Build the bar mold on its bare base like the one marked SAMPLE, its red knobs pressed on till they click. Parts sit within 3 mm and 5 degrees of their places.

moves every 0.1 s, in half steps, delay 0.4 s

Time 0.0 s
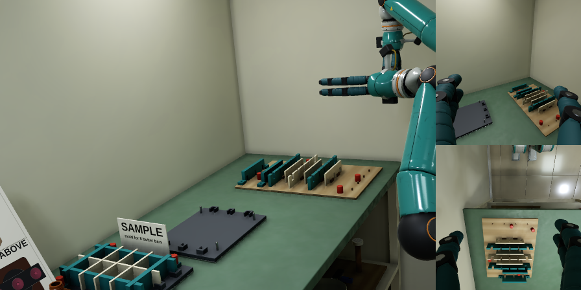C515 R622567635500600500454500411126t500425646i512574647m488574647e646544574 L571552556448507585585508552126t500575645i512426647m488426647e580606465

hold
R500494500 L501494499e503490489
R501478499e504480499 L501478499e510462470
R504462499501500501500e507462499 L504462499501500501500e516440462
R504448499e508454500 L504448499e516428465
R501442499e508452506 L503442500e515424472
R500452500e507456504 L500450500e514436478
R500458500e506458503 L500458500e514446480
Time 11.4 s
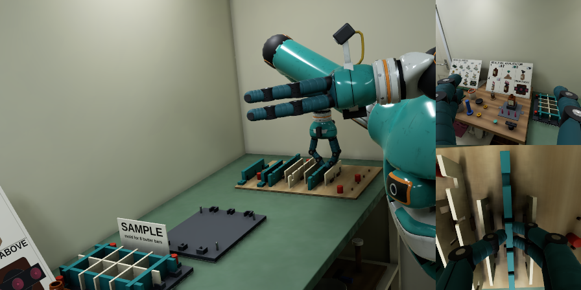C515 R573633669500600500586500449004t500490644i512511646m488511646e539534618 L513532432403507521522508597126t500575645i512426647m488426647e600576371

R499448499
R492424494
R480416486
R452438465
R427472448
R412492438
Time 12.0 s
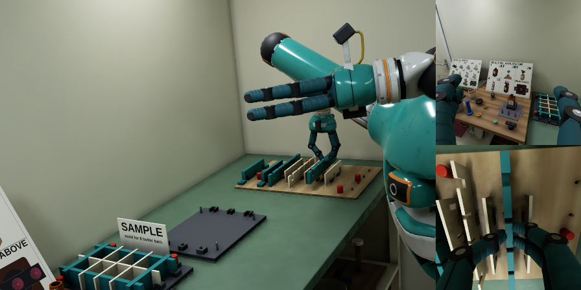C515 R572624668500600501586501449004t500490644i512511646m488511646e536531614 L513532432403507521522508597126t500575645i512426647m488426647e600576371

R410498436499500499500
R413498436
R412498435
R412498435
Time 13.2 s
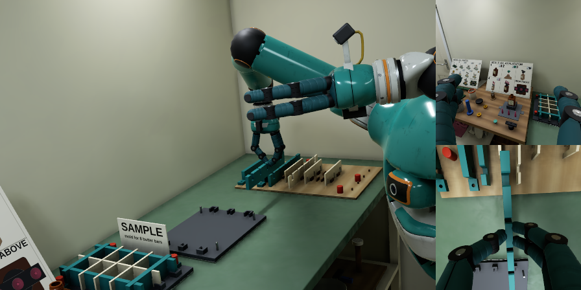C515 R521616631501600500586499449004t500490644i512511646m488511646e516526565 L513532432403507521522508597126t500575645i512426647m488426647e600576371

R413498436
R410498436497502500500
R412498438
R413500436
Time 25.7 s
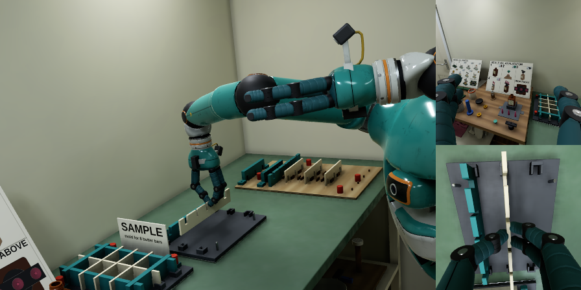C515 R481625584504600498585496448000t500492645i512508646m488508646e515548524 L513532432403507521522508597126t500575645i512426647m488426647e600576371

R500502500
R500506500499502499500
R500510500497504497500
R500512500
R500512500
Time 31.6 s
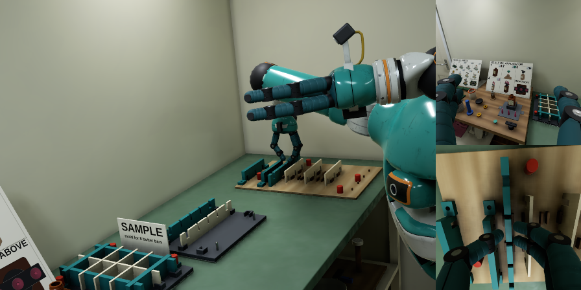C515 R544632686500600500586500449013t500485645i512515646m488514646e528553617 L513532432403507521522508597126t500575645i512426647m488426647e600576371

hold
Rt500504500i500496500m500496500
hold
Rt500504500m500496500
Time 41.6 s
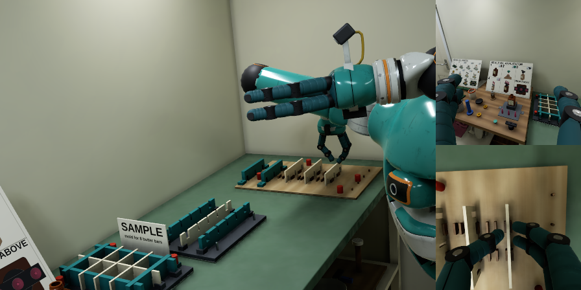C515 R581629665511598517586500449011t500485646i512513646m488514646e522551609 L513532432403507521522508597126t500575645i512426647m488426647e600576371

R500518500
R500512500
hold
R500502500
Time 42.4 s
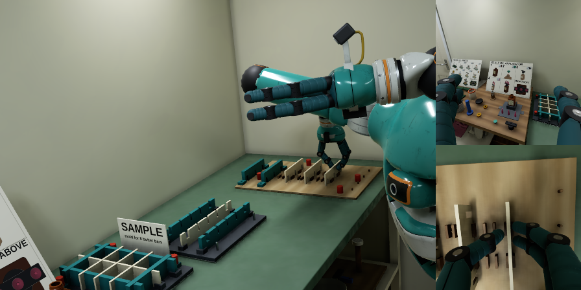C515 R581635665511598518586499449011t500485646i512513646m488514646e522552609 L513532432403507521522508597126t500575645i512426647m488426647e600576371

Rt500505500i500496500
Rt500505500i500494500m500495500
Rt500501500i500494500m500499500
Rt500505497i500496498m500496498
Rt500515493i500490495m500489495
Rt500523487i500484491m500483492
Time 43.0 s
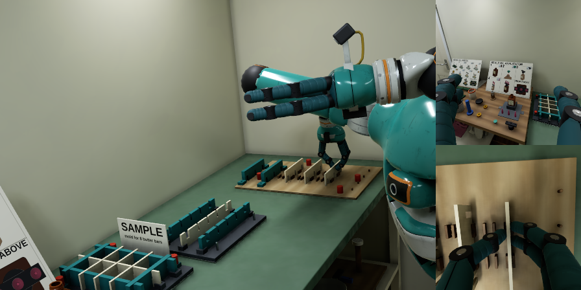C515 R581635665511598518586499449003t500490646i512510647m488510647e522552609 L513532432403507521522508597126t500575645i512426647m488426647e600576371

Rt500525485i500482490m500481490
Rt500524486i500481490
hold
hold
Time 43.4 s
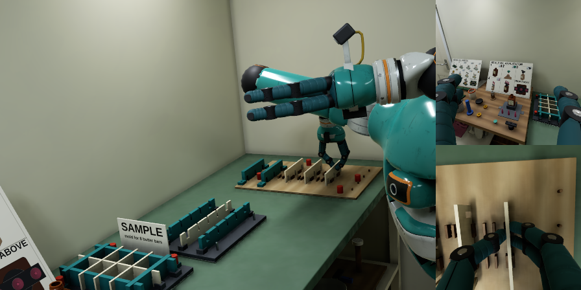C515 R581635665511598518586499449000t500491645i512508647m488509646e522552609 L513532432403507521522508597126t500575645i512426647m488426647e600576371

R500476500
R499450499
R492426491500498500500
R480418483500496500500
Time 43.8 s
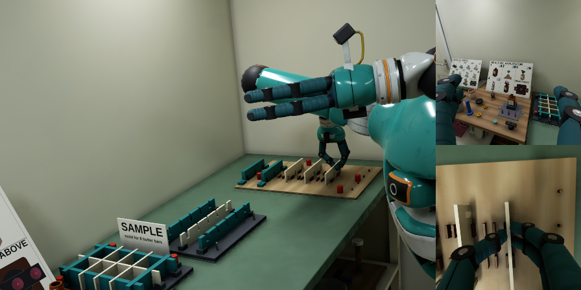C515 R581635665511598518586499449000t500492645i512508646m488508646e522552609 L513532432403507521522508597126t500575645i512426647m488426647e600576371

R454440464500484500500
R430472445499472499500
R419492434499468499500
R416498431499466499500
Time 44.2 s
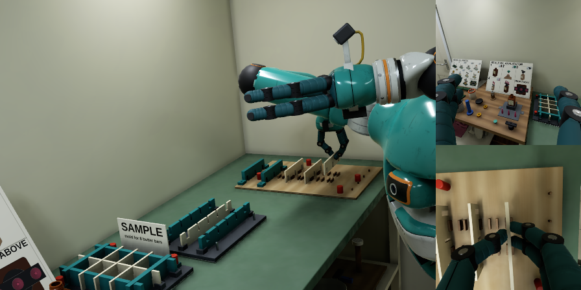C515 R579620663511598518586500450000t500492645i512508646m488508646e518550604 L513532432403507521522508597126t500575645i512426647m488426647e600576371

R415500432499466499500
R415500432500466500500
R416502431499466501500
R418500432497468500500
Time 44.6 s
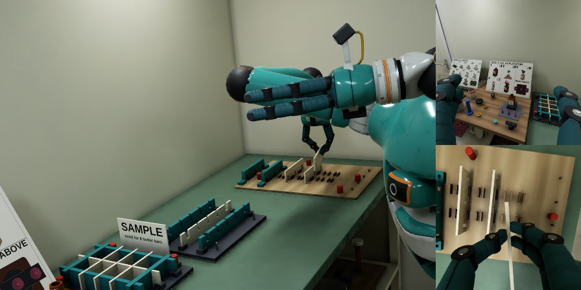C515 R563617650508598520595499470000t500492645i512508646m488508646e509549584 L513532432403507521522508597126t500575645i512426647m488426647e600576371

R418500432499468499500e504496393
R415500432499466499500e512498394
R415500432500466500500e519500398
R416500434500466500500
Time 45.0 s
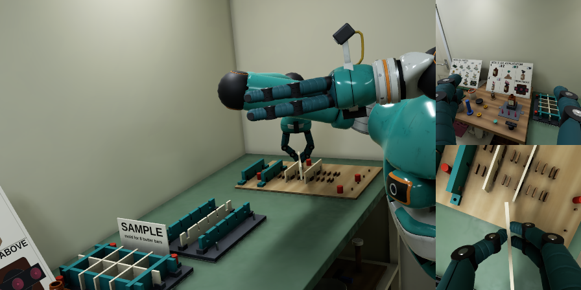C515 R544617636503598521600498495000t500492645i512508646m488508646e506549560 L513532432403507521522508597126t500575645i512426647m488426647e600576371

R418500432500466500500
R416500431499466499500
R416500431497468500500
R415500432499468501500
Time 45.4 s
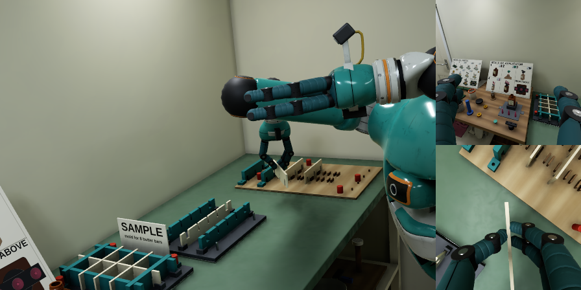C515 R526617621499598522598497520000t500492645i512508646m488508646e509550538 L513532432403507521522508597126t500575645i512426647m488426647e600576371

R416498434500466500500e532502444
R418500432499466499500e529504452
R418500432499466499500e526502461
R418500432500466500500
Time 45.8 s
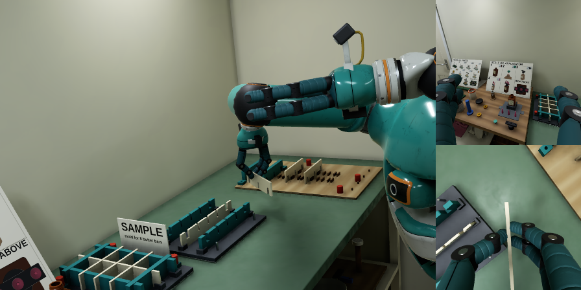C515 R508617607494598521590497543000t500492645i512508646m488508646e516552521 L513532432403507521522508597126t500575645i512426647m488426647e600576371

R416498434499466501500
R418498435499468501500
R423500438500470500500
R430502442500472500500
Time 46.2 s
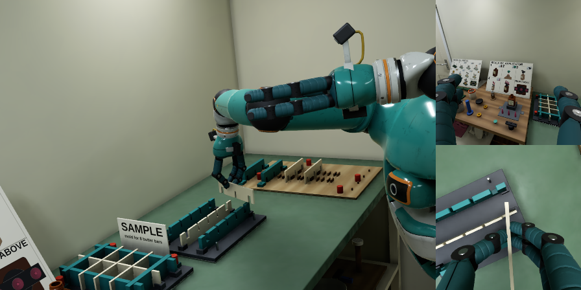C515 R490617592490598519576495565000t500492645i512508646m488508646e522553512 L513532432403507521522508597126t500575645i512426647m488426647e600576371

R443506452500476500500
R454514464499482501500
R471520478
R487522490
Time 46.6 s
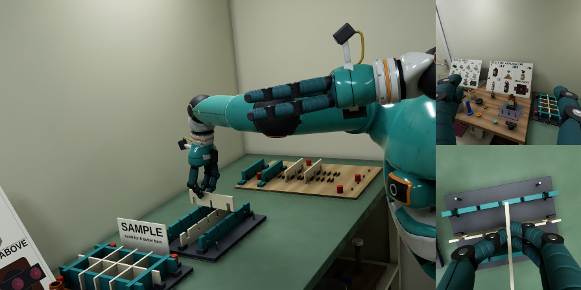C515 R473617579487598516559495580000t500492645i512508646m488508646e524555509 L513532432403507521522508597126t500575645i512426647m488426647e600576371

R496516496500500500500
hold
hold
hold
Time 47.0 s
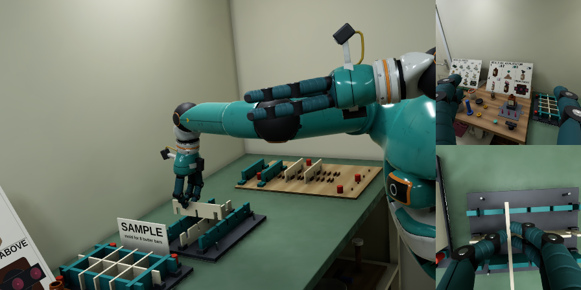C515 R467621573485598514553495585000t500492645i512508646m488508646e523558509 L513532432403507521522508597126t500575645i512426647m488426647e600576371

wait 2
R500504500
R500508500501502499500
R500510500
R499510501501502499500
R499510501
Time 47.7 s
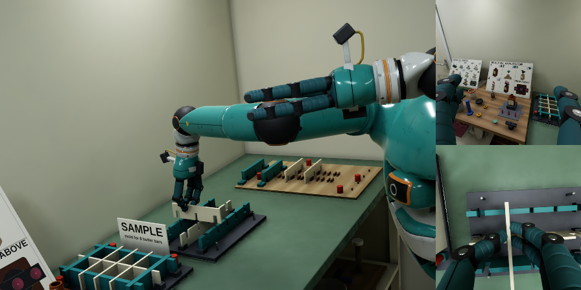C515 R466622573485598514553495585000t500492645i512508646m488508646e523559509 L513532432403507521522508597126t500575645i512426647m488426647e600576371

R500510500
R500510500
R500512500
R500512500
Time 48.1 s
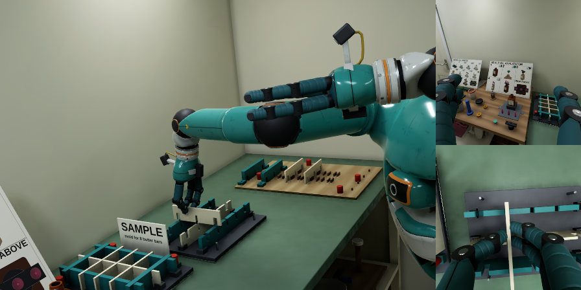C515 R466624573487598515554494584000t500492645i512508646m488508646e523560509 L513532432403507521522508597126t500575645i512426647m488426647e600576371

R500512500e500498500
R500512500
R500510500
R500510500
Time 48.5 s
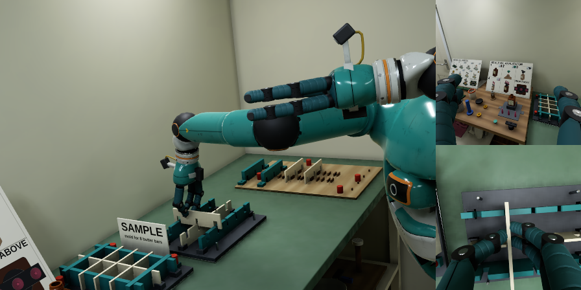C515 R466626573487598516554494584000t500492645i512508646m488508646e523562509 L513532432403507521522508597126t500575645i512426647m488426647e600576371

R499512499
R500512500
R500512500
R501512499
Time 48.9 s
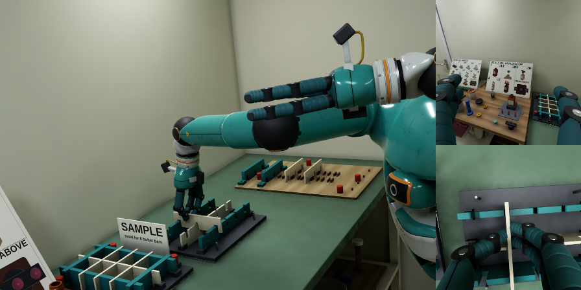C515 R466629573487598516554494584000t500492645i512508646m488508646e522562509 L513532432403507521522508597126t500575645i512426647m488426647e600576371

R501512499
R500512500
R500512500
R500508500
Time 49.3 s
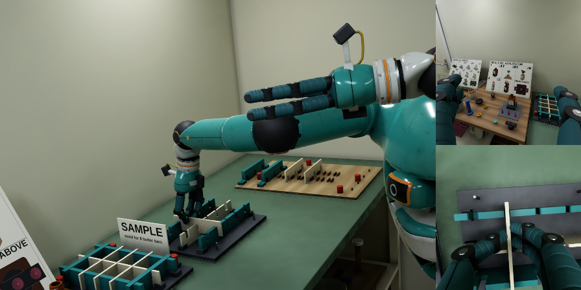C515 R466631573487598516554494584000t500492645i512508646m488508646e522563509 L513532432403507521522508597126t500575645i512426647m488426647e600576371

hold
Rt500523487m500480490
hold
Rt500522488m500481491
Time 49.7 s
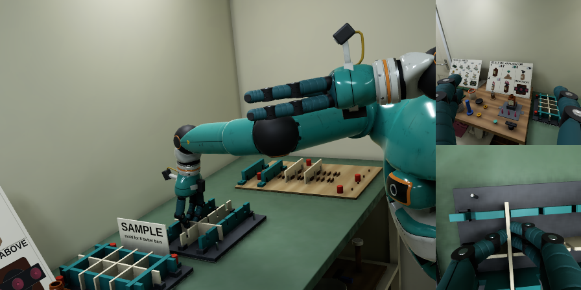C515 R466634573487598515554494584000t500492645i512508646m488508646e522565509 L513532432403507521522508597126t500575645i512426647m488426647e600576371

R500502500t500511495i500491496m500491496
R500504500t500499500i500500501m500500501
Rt500498500i500502500m500502500
Rt500497500i500503500m500503500
Rt500497499i500504499m500504499
Rt500497500
Rt500497500m500502500
R500484500
R500462500
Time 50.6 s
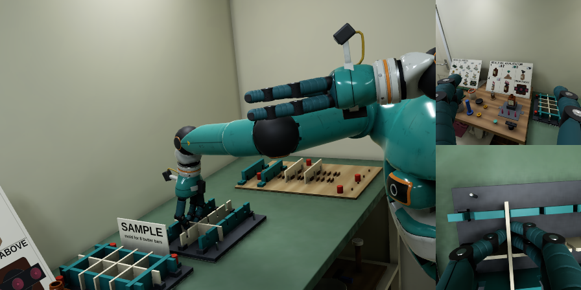C515 R466634573487598515554494584005t500489645i512511647m488511647e522565509 L513532432403507521522508597126t500575645i512426647m488426647e600576371

R510442510499502501500t500499500
R525434526497508503500
R546446547496516507500
R564476563493524510500
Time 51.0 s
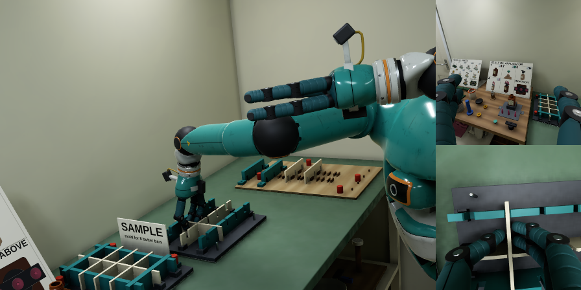C515 R466632573487598516554494584010t500486645i512513646m488513646e522563509 L513532432403507521522508597126t500575645i512426647m488426647e600576371

R574496573493530513500e488474522
R575502578493532513500e481476532
R577500576493532513500e477478539
R577502576494530511500e472482549
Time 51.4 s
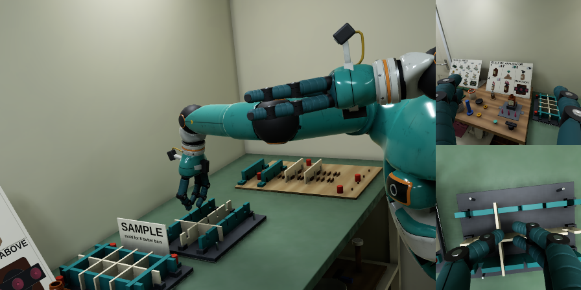C515 R473620580484598514561498579011t500485645i512513646m488513646e522556511 L513532432403507521522508597126t500575645i512426647m488426647e600576371

R574500576494530511500
R574502576493532513500
R575502575494532508500
R575500575497532503500e472488575
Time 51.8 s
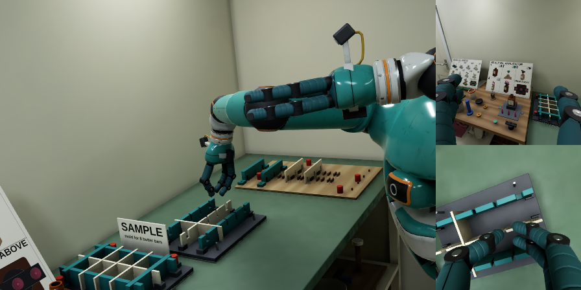C515 R490620596477597513577510563011t500485645i512513646m488513646e518551519 L513532432403507521522508597126t500575645i512426647m488426647e600576371

R575500575500532500500e475494575
R575500575500534500500e478498580
R574500576501534499500e482502585
R574500576500534497500e486498586
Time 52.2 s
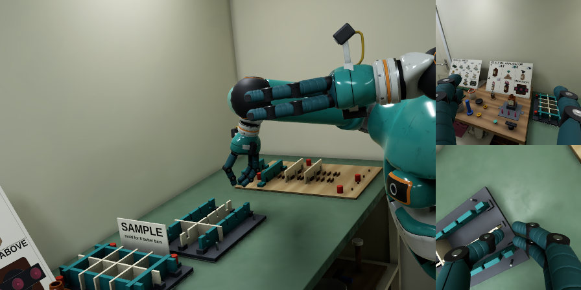C515 R505620612473595515588518543011t500485645i512513646m488513646e511548535 L513532432403507521522508597126t500575645i512426647m488426647e600576371

R574500573500534497500
R571500573499534496500
R570500572497534494500
R570500572496534490500
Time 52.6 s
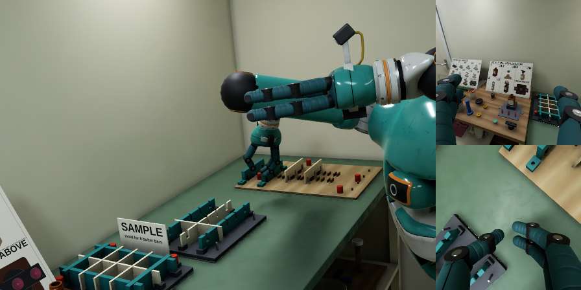C515 R522620629478595521596518519011t500485645i512513646m488513646e507547553 L513532432403507521522508597126t500575645i512426647m488426647e600576371

R570500572496534490500
R568500570496534490500
R568498570497534489500
R567498572497534489500
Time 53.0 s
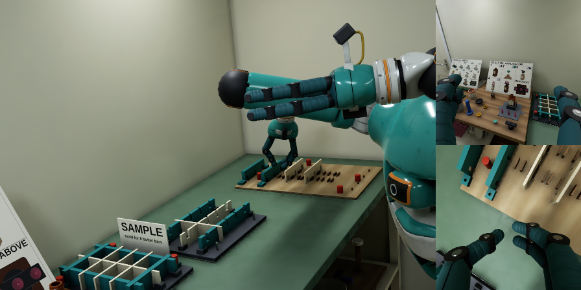C515 R537620644486596523599515494011t500485645i512513646m488513646e507549572 L513532432403507521522508597126t500575645i512426647m488426647e600576371

R564502569496534490500
R560508562497532491500
R547516549499524493500
R533530534499514496500
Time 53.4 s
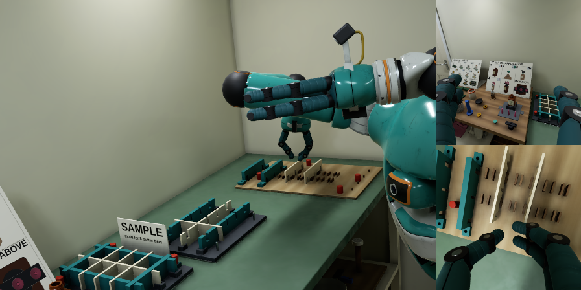C515 R552620660500598522595507469011t500485645i512513646m488513646e511553590 L513532432403507521522508597126t500575645i512426647m488426647e600576371

R521534522
R510532510
R503520503
R500508500
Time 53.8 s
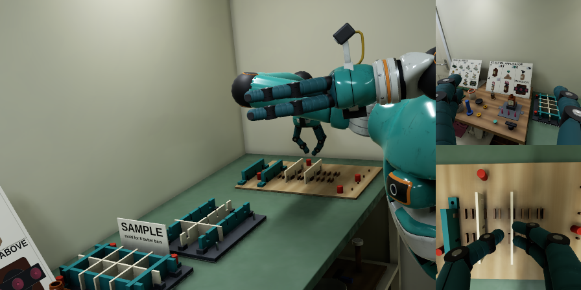C515 R564623672510598518587500450011t500485645i512513646m488513646e516556603 L513532432403507521522508597126t500575645i512426647m488426647e600576371

hold
hold
R500510500
R501520501
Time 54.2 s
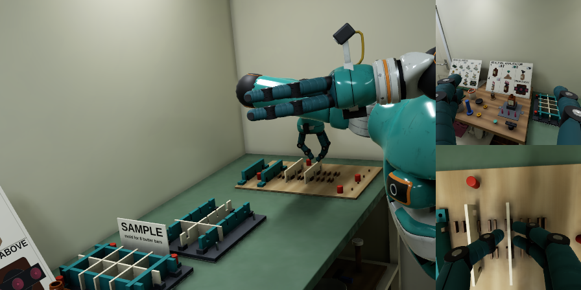C515 R566629674510598517586500449011t500485645i512513646m488513646e518557605 L513532432403507521522508597126t500575645i512426647m488426647e600576371

R501524501
R500522500
R499518499
R500512500
hold
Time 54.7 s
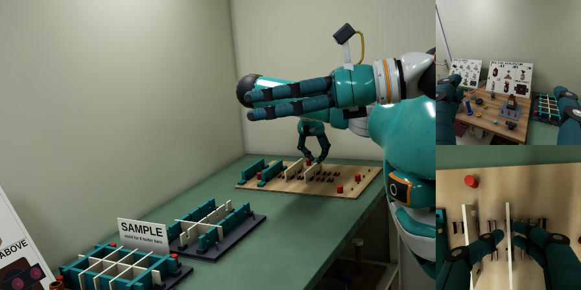C515 R567631674510598518586500449011t500485645i512513646m488513646e518558606 L513532432403507521522508597126t500575645i512426647m488426647e600576371

R499502501
hold
R500500500
Rt500503500i500497500m500496500
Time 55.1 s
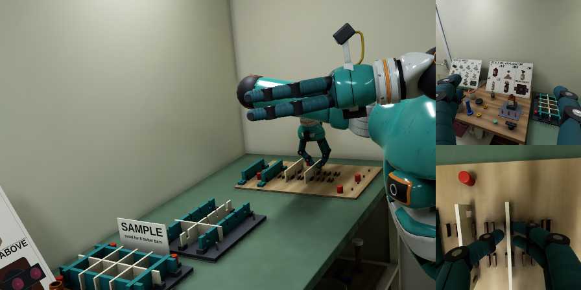C515 R566635674511598518586500449011t500485645i512513646m488513646e518558606 L513532432403507521522508597126t500575645i512426647m488426647e600576371

Rt500504500i500496500
Rt500504500m500496500
Rt500504500i500496500m500495500
Rt500504500i500496500
Rt500499500i500496500m500501500
